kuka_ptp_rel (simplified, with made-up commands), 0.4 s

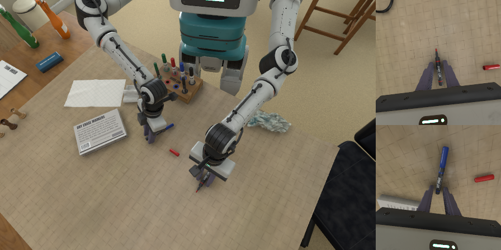R joints 99 17 -116 79 85 -75 109, 576 -151 886, 22 -23 -95, 72 69 0, 29. L joints 77 5 -66 36 62 -77 8, 691 93 886, 25 -10 -96, -36 -93 0, 29. Torso joints 367. Camera 815 112 1598, -41 -16 -90, -23 97 -7

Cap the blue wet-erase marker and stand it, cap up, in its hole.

R: PTP_REL {A1 0.29, A2 0.12, A3 0.17, A4 0.20, A5 0.15, A6 -0.29, A7 -0.05}
R: GRIP(29.3)
L: PTP_REL {A1 -0.01, A2 0.02, A3 0.00, A4 0.05, A5 0.00, A6 0.00, A7 0.02}
